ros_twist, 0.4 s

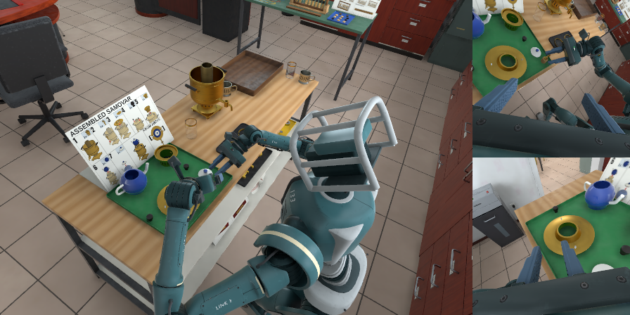R 468 -20 162, 28 80 -53, 94 -34 0, 34. L 373 172 342, 28 -69 -66, -69 -62 36, 110. Base. Camera -1 612 1056, 36 -60 -72, -82 -57 7

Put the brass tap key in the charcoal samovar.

right_twist: {linear: {x: 0.000, y: 0.000, z: 0.000}, angular: {x: 0.00, y: 0.00, z: 0.00}}
right_gripper: {position: 0.034}
left_twist: {linear: {x: 0.000, y: 0.000, z: 0.000}, angular: {x: 0.00, y: 0.00, z: 0.00}}
left_gripper: {position: 0.110}
cmd_vel: {linear: {x: 0.001, y: -0.093}, angular: {z: 0.116}}
